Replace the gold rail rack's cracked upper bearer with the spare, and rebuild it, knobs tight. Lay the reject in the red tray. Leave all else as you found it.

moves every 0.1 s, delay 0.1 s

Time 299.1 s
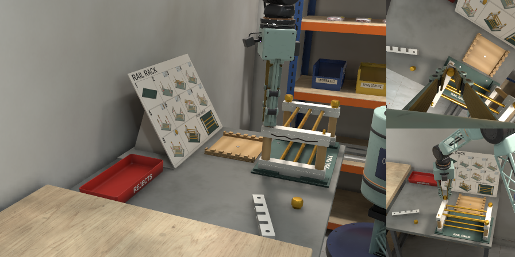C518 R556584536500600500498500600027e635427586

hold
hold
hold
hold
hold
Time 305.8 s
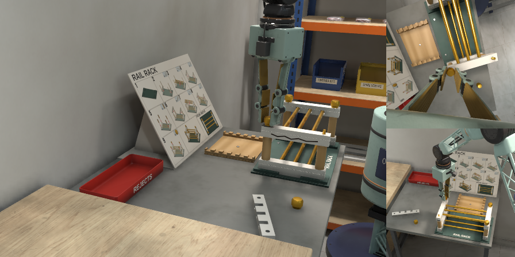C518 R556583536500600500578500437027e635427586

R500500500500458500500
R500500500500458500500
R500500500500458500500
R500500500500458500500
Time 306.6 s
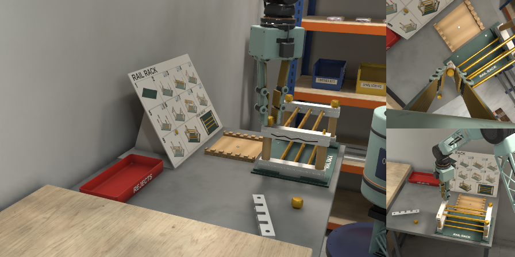C518 R557583536500600500585500552027e636427586

R500500500500458500500
R499500500500458500500
R499500500500458500500
R500500500500458500500
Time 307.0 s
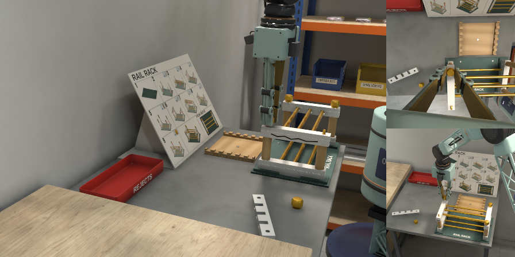C518 R557583536500600500539500592027e636427586

R500500501500463500510
R500500501500478500500
R500500500500492500500
hold
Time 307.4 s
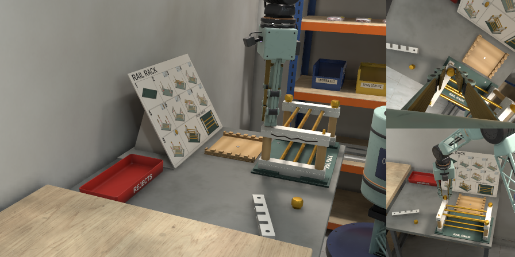C518 R556583536500600500497500600037e636427586

hold
hold
hold
hold
R500500500500517500500
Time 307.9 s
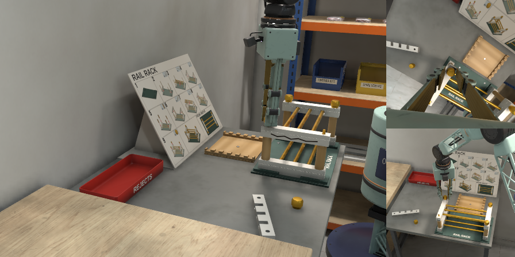C518 R557583536500600500497500600037e636426586

R500500500500534500500
R500500500500542500500
R500500500500542500500
R500500500500543500500
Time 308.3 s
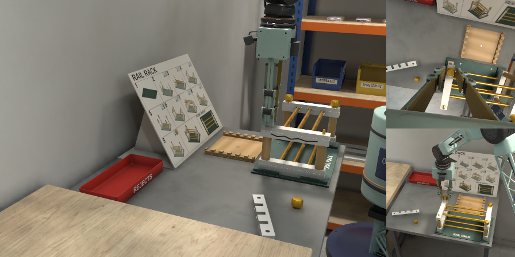C518 R557583536500600500542500591037e636427586

R500500500500542500500
R500500500500542500500
R500500500500542500500
R499500500500542500500
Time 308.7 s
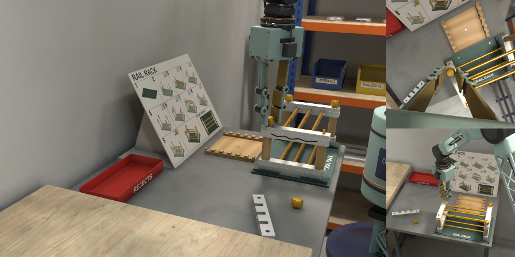C518 R557583536500600500591500542037e636427586

R499500500500542500500
R500500500500542500500
R501500500500542500500
R500500500500541500500
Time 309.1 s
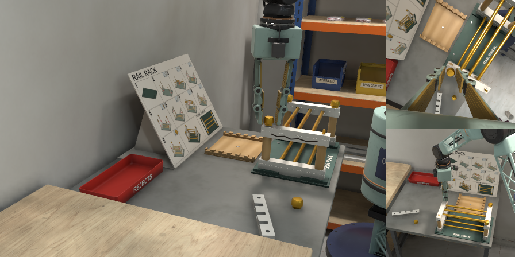C518 R557583536500600500599500489037e635427586

R500500500500541500500
R500500500500542500500
R500500500500542501500
R500500500500542500500
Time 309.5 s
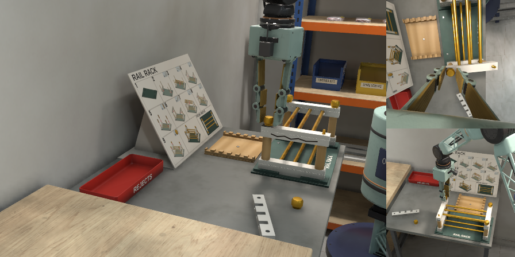C518 R556583536500600500570500428037e636427586

R500500500500542500500
R500500500500542500500
R500500499500541500500
R500500500500542500500
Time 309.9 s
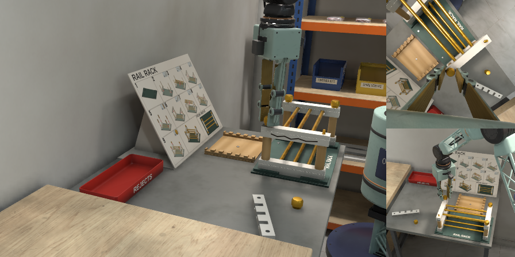C518 R556583536500600500516500401037e636427586

R500500500500542500500
R500500500500542500500
R500500500500542500500
R500500500500542500500
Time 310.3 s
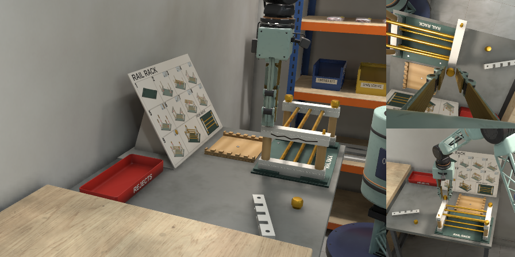C518 R556583536500600500462500407037e636427586

R500499500500542500500
R500500500500542500500
R500500500500542500500
R500500500500542500500
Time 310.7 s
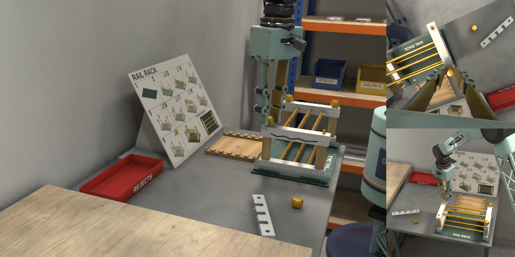C518 R556583536500600500412500453037e635427586

R500500500500542500500
R500500500500542500500
R500500500500541500500
R500500500500541500500
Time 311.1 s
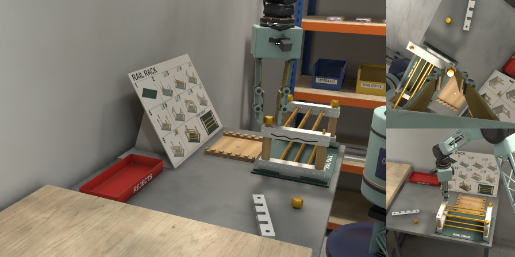C518 R556583536500600500401500512037e635427586

R500500500500537500478
R500500500500522500500
R500500500500508500500
hold
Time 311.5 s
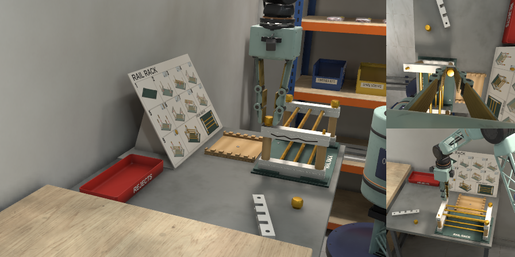C518 R556583536500600500411500546027e635427586

hold
hold
hold
R500500500500483500500
R500500500500466500500
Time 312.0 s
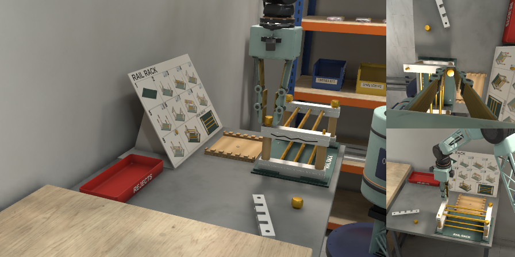C518 R556583536500600500408500538026e635427586

R500500500500458500500
R500500500500458500500
R500500500500458500500
R500500500500458500500
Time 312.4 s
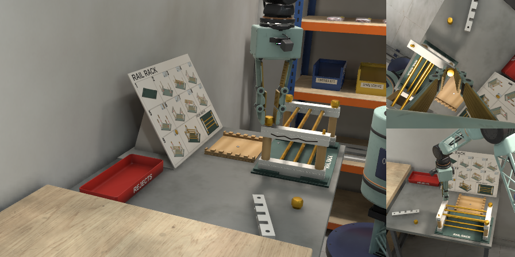C518 R556583536500600500401500485026e635427586

R500500500500458500500
R500500500500458500500
R500500500500458500500
R500500500500458500500
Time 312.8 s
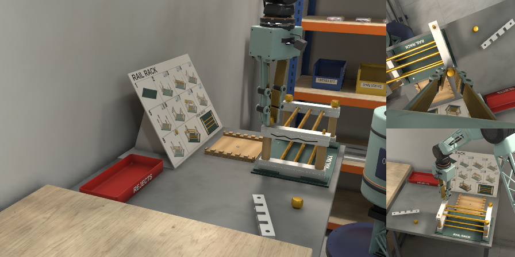C518 R556583536500600500428500431026e635427586

R500500500500458500500
R500500500500458500500
R500500500500459500500
R500500500500458500500
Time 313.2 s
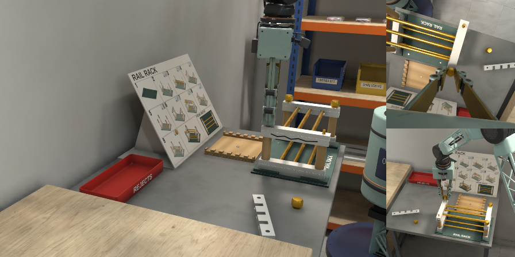C518 R556583536500600500489500401026e636427586

R500500500500458500500
R500500500500458500500
R500500500500458500500
R500500500500458500500
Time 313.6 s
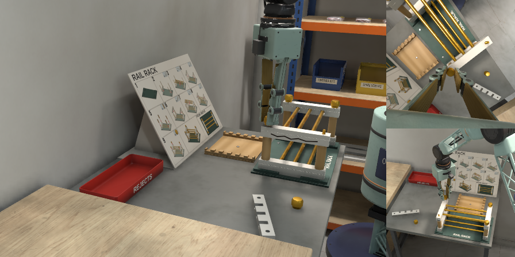C518 R556583536500600500548500412026e636426586

R500500500500458500500
R500500500500458499500
R500500500500458499500
R500500500500458500500
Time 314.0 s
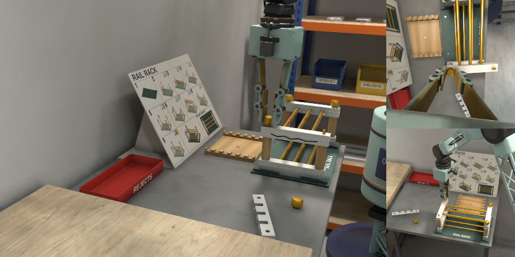C518 R556583536500600500590500457026e636427586

R500500500500458500500
R500500500500458500500
R500500500500459500500
R500500500500459500500
